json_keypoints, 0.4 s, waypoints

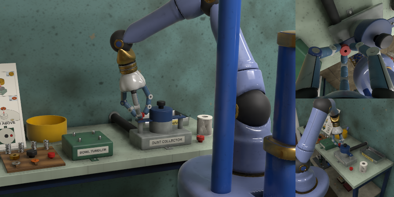R 432 187 115, 2 -26 -96, -76 -63 16, 23, tips 0 -19 145, 18 11 147, -17 8 146. Base. Camera -1069 747 521, 91 -36 -22, -36 -93 1
{"arm": {"points": [429.9, 218.7, 230.6, 448.7, 200.5, 111.5, 416.1, 173.4, 118.3], "thumb": [0.0, -18.8, 144.9], "index": [18.3, 10.7, 146.5], "middle": [-16.6, 7.7, 145.6]}, "base": [0.0, 0.0, 0.000]}

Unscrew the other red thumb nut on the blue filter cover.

{"arm": {"points": [430.4, 217.2, 228.9, 450.9, 199.9, 109.5, 414.4, 169.9, 117.2], "thumb": [0.0, -20.4, 144.9], "index": [20.5, 11.8, 146.6], "middle": [-18.4, 8.8, 145.7]}, "base": [0.2, 0.0, 0.000]}
